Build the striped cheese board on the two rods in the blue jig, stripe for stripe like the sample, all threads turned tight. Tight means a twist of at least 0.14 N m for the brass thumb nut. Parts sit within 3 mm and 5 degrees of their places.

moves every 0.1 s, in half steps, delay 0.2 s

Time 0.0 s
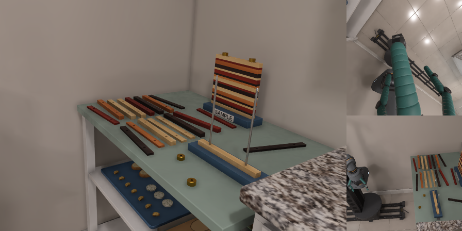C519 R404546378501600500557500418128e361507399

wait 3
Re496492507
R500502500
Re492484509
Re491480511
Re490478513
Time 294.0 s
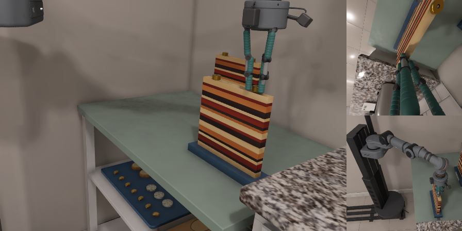C519 R556542440503600499476502597029e495470452

R501500498500466500500
R500498500497422501500
R500498500497400501500e500466496
R502500501497394501500
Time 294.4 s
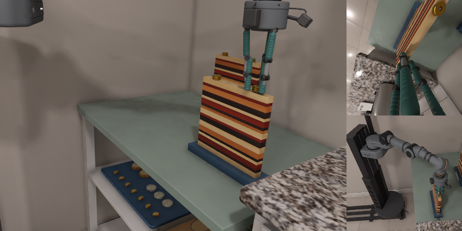C519 R556542440504600499465502594031e495469452

R499500497496394502500
R500498500496394502500
R500500500496394502500
R500500500497392501500
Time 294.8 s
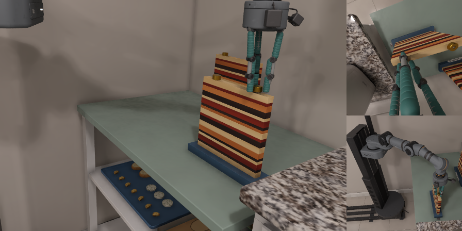C519 R556542440503600499409503541030e495464450

R500500500499392502500
R501500498498394503500
R501500498496394502500
R500500500497394501500
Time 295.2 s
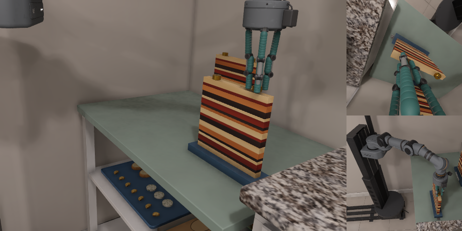C519 R556541440503600499408502461030e495462449

R499500502497392501500
R499500502496392502500
R500500500496394502500
R501500498496394502500
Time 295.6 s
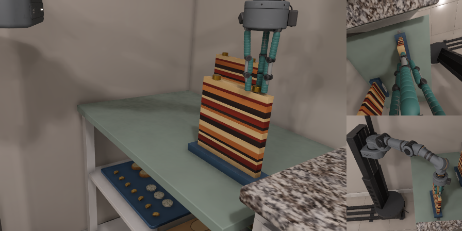C519 R556542440504600498465500406031e495461447

R498500499496394502500
R497500501496394502500
R500500500498392503500
R500500500496392502500
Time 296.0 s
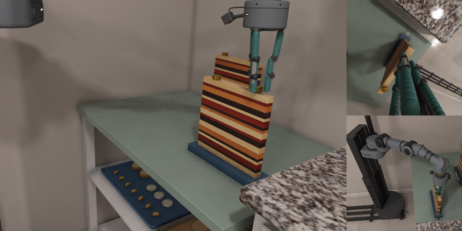C519 R556542440504600498544496410030e495461447

R500502500496394502500
R500498500496394502500
R500500500496394502500
R499500502496394502500
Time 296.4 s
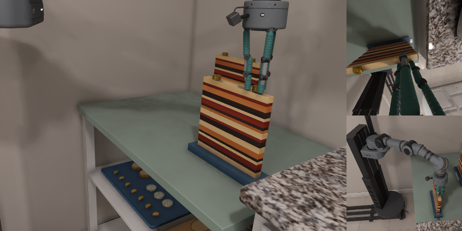C519 R556542440504600498596496471030e495461447

R500500500496392502500
R500500500497394501500
R500500500499426502500
R500500500499470502500
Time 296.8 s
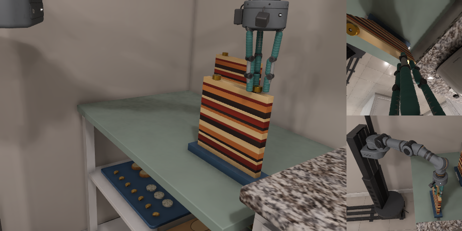C519 R556542440504600498586497550030e495461446

R500500500500494500500
R500500500500500500491
hold
R500500500
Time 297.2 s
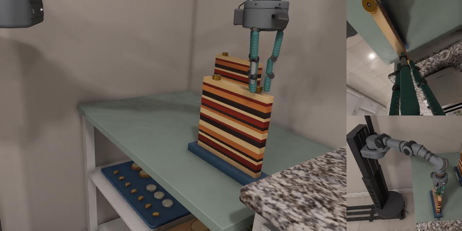C519 R556542440504600499565498576031e495461446

hold
R499500502500502500500
R500500500501532498500
R500500500503576499500e498506499
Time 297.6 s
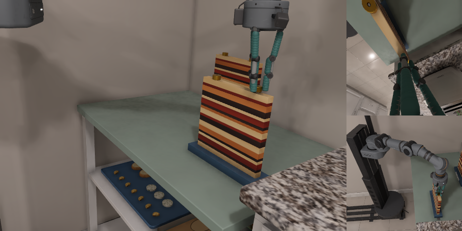C519 R556541440504600499565498576023e495461446

R500500500503602499500
R502500501504610498500
R500500500504610498500
R498500499504608498500
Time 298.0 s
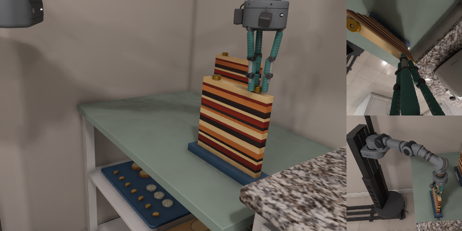C519 R556541440504600498593497537023e495461446

R500500500504608498500e501504498
R500502500504610498500
R500502500504610498500
R500502500504608498500
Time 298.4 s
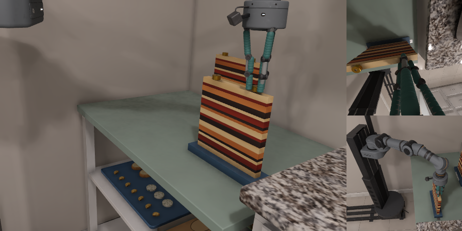C519 R556542440504600498590496456023e495461447

R500502500503586499500
R500500500503558499500
R502502501503540499500
R500502500501536498500
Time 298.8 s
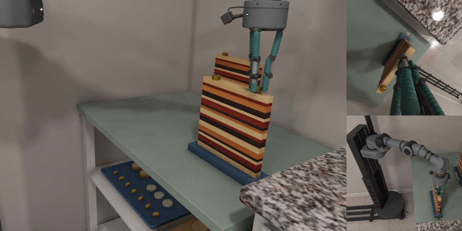C519 R556542440503600498534497406023e495462447

R500500500501536498500
R500502500503536499500
R502502501503556499500
R502502501503586499500
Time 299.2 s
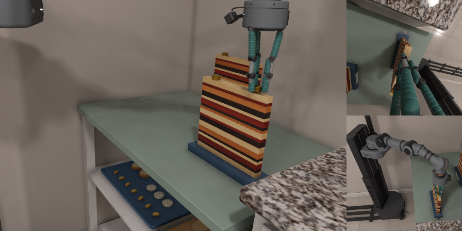C519 R556542440503600498504498400023e495461447

R502502501503604499500e497504501
R501502503504608498500
R499502502504588498500
R499502502501558498500e501504503
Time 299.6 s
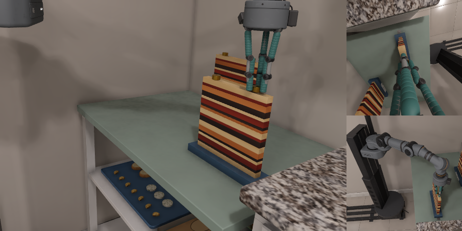C519 R556542440503600498448500415023e495463448

R501502503501540498500
R501502503503536499500
R501502503502536501500
R501502503500536500500
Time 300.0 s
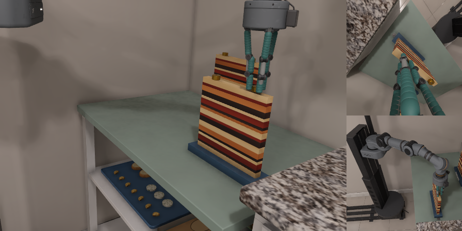C519 R556542440503600498413502451023e495461448

R501502503501556498500
R499502502504586498500
R501502503504604498500
R501502503504610498500
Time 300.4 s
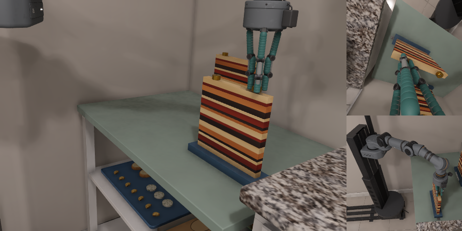C519 R556542440503600498401503483023e495463449

R501502503504610498500
R501502503504608498500
R499502502503608499500
R499500502504608500500
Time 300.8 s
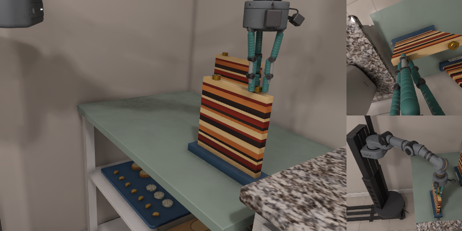C519 R556542440504600499420504560023e495464451

R499500502503576499500
R499500502501532498500
hold
hold
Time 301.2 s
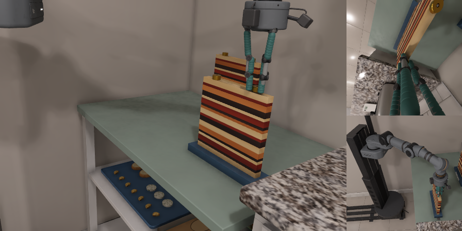C519 R556542440503600499481502598023e495468452

R499500502500498500507
hold
hold
R501500498
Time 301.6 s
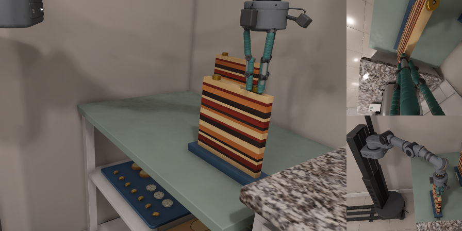C519 R556542440504600499484502599024e495468452

hold
R501500498499468502500
R500500500499422502500
R500500500497398501500
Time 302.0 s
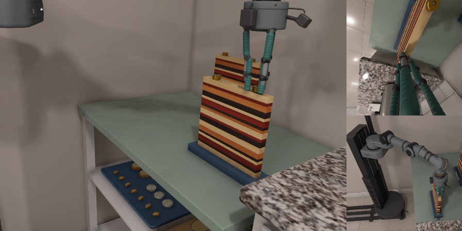C519 R556542440504600499484502599030e495468452

R500500500496392502500
R502498501496390502500
R501500498496392502500
R499500497497392501500
